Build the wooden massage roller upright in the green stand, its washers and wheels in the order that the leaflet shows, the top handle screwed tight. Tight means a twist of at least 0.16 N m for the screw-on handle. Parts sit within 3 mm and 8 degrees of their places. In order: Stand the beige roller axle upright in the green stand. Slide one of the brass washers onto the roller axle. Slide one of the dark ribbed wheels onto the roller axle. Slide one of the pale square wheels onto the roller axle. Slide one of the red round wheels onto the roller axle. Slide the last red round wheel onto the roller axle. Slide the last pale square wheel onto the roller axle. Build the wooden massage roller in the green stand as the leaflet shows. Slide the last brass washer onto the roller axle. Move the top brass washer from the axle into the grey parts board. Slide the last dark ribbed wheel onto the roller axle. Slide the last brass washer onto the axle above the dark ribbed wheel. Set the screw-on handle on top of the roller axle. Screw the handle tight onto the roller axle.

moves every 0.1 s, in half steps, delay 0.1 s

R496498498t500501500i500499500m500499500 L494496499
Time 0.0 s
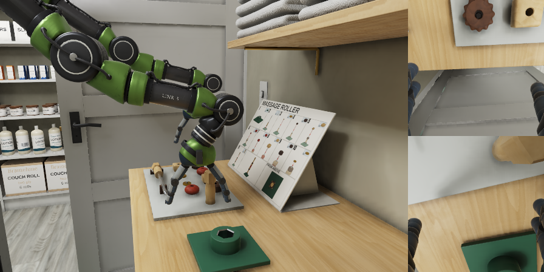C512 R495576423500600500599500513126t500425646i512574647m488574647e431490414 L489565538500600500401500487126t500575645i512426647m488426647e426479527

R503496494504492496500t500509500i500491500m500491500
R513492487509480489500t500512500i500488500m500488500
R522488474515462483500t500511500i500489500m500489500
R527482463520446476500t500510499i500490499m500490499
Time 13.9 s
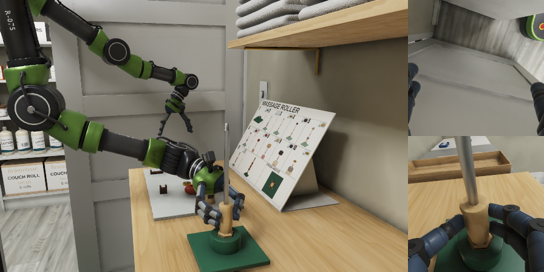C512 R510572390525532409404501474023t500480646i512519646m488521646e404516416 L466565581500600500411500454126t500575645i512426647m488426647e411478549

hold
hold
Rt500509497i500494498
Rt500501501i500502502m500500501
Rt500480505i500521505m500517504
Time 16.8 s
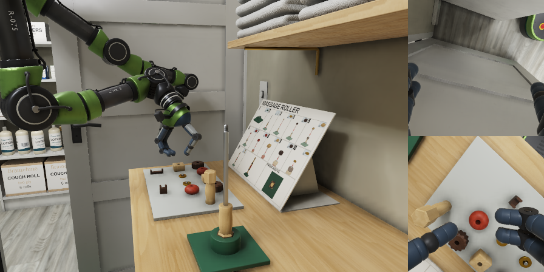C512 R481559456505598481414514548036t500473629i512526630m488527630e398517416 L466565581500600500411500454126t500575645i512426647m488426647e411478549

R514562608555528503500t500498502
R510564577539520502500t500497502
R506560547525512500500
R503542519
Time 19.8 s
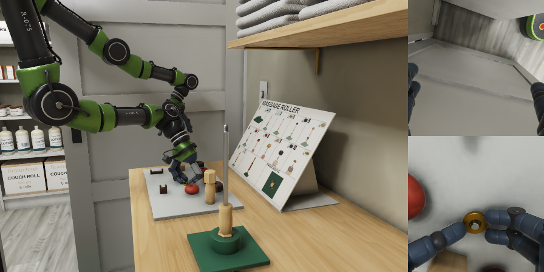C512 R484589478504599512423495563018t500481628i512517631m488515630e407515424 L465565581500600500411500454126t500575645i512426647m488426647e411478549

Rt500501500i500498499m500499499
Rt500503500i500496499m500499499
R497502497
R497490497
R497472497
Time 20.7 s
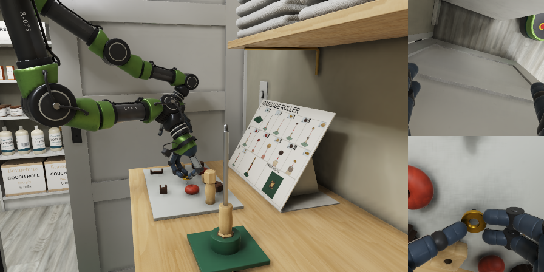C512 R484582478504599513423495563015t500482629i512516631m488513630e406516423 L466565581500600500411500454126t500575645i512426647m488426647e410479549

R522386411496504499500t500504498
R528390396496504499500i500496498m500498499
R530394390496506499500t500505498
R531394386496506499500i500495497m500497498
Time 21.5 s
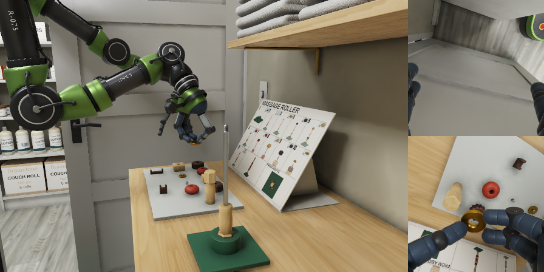C512 R494544445505599510426497567015t500482629i512515631m488513630e403516417 L466565581500600500411500454126t500575645i512426647m488426647e411478549

R530398390
R529404392494506498500
R529418394
R528432396494504498500
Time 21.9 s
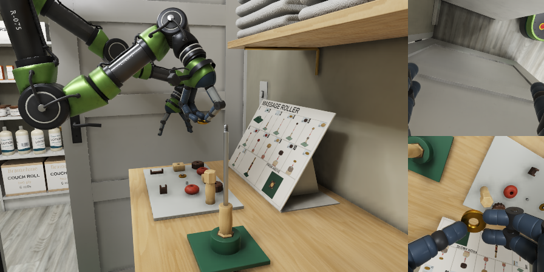C512 R499526426507599508428500570015t500482629i512516631m488513630e410515417 L466565581500600500411500454126t500575645i512426647m488426647e410478549

R528448398496504499500
R528462398496504499500
R528476398497504497500t500506497m500498500
R527486400497504497500
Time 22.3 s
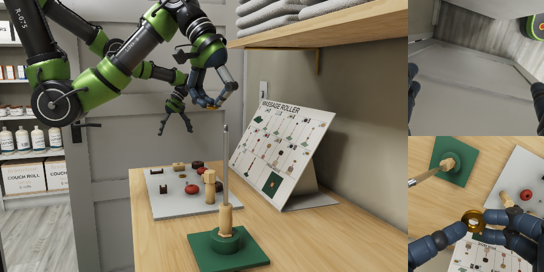C512 R505516408508600506430501571015t500482629i512516631m488513630e419514415 L466565581500600500411500454126t500575645i512426647m488426647e410479549

R522496411497504497500
R518502426
R510504455
hold
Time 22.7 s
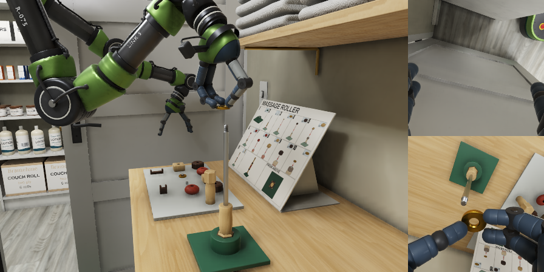C512 R509515392509600504431503573015t500482629i512516632m488513631e424512410 L466565581500600500411500454126t500575645i512426647m488426647e410479549

R499498496
hold
hold
hold
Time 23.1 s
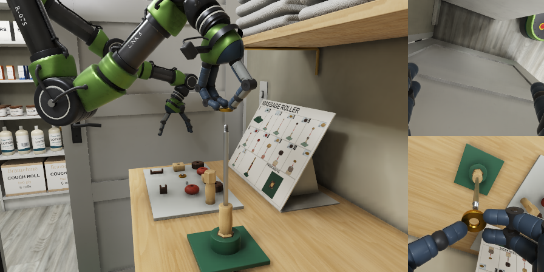C512 R510515389509600504431504573015t500482629i512516632m488513631e424512410 L466565581500600500411500454126t500575645i512426647m488426647e410479549

hold
R496498501
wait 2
R498508501503500503500
R499518502507500506500
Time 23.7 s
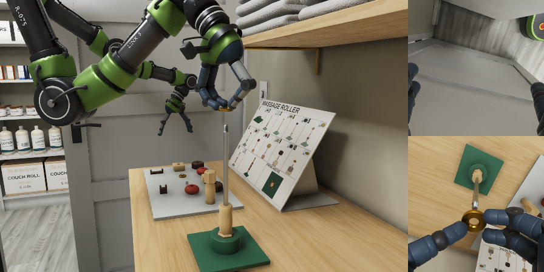C512 R510516390509600504431504573015t500482629i512516632m488513631e424512410 L466565581500600500411500454126t500575645i512426647m488426647e410479549

R500526500
R498532499
R498534499
R496536501
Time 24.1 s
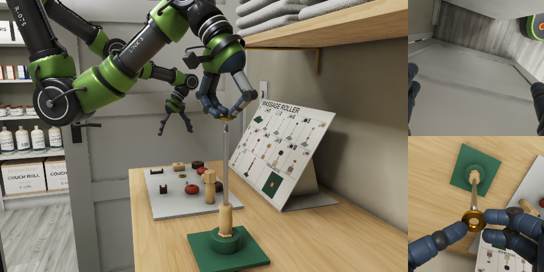C512 R510521390506600506431500573015t500482629i512516632m488513631e423512410 L466565581500600500411500454126t500575645i512426647m488426647e410479549

R496534501501500498500
R496536501503500497500
R496542499509500490500
R497550497517500482500
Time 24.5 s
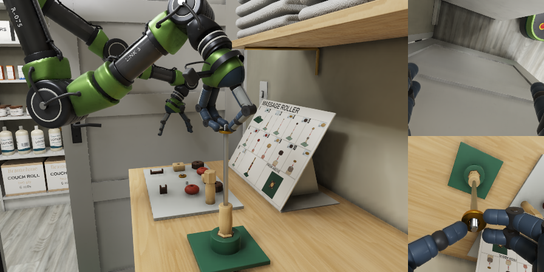C512 R510527390507599507431500573015t500482629i512516632m488513631e420514410 L466565581500600500411500454126t500575645i512426647m488426647e410479549

R495558497523500475500
R495564497524500471500
R494572498518500478500
R494576498
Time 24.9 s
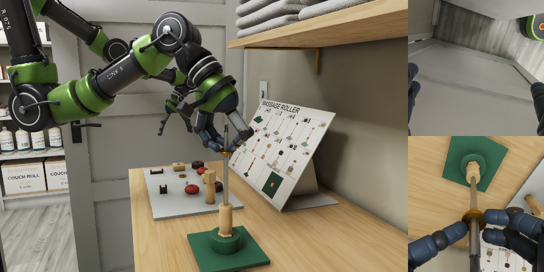C512 R510538389521596520431500573015t500482629i512516632m488513631e410516410 L466565581500600500411500454126t500575645i512426647m488426647e410479549

R496582501
R498582501
R498582501501500498500
R498576499
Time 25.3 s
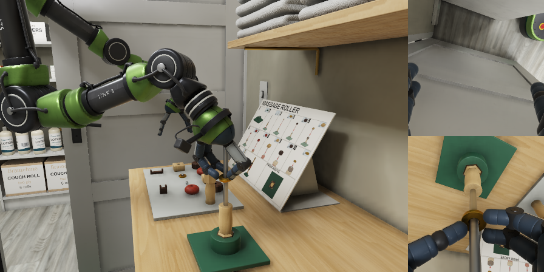C512 R510552390524594523431500573015t500482629i512516632m488513631e403516412 L466565581500600500411500454126t500575645i512426647m488426647e411478549

R496562499
R496544499
R496524501
R498510501
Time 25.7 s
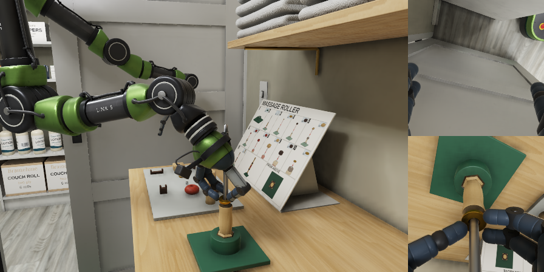C512 R510562390524594523431500573015t500482629i512516632m488513631e401516412 L466565581500600500411500454126t500575645i512426647m488426647e411478549

hold
hold
hold
Rt500504497i500496498m500498499
R498496499t500501499i500499499m500499499
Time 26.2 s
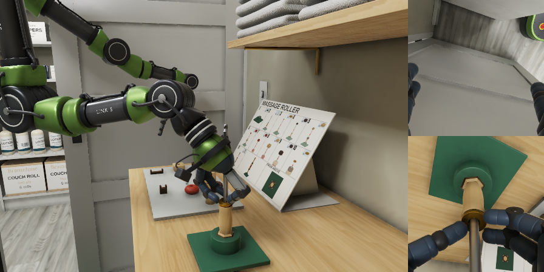C512 R510563390524594523431500573015t500482629i512516632m488513631e401517412 L466565581500600500411500454126t500575645i512426647m488426647e411478549

R498494499t500499500i500501500m500501500
R495492497t500498500i500502500m500502500
R483484485t500496500i500504500m500504500
R468472475t500490501i500510500m500512500
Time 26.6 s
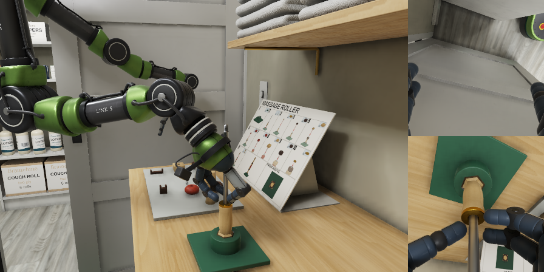C512 R510562389524594523431500573017t500481629i512517632m488514631e401517412 L466565581500600500411500454126t500575645i512426647m488426647e411478549

R446456471t500483505i500517502m500519502
R428448483t500487503i500514502
R425450532502498501500
R431458585503496503500
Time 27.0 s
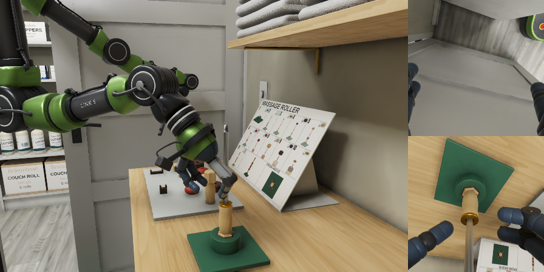C512 R501555386525594523431500573049t500466633i512532633m488532633e395517414 L466565581500600500411500454126t500575645i512426647m488426647e411478549

R437466626
R441470641503496503500
R445474649504494501500
R452478653504494501500
